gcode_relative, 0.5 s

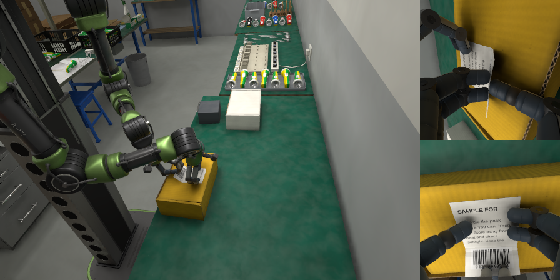R 430 -1 94, -7 0 -100, -4 -100 0, 37, tips 0 -28 130, 12 27 131, -12 26 131. L 364 1 103, 74 -3 -67, -67 3 -74, 0, tips 0 6 129, 12 -7 130, -12 -7 131. Base. Camera 669 -631 796, -20 75 -63, 98 17 -11

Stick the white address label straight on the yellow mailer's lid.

T1 G91 G1 X-16.9 Y1.0 Z-15.9 A0.0 B0.0 C0.0 S36.9
T2 G91 G1 X-0.4 Y0.1 Z0.3
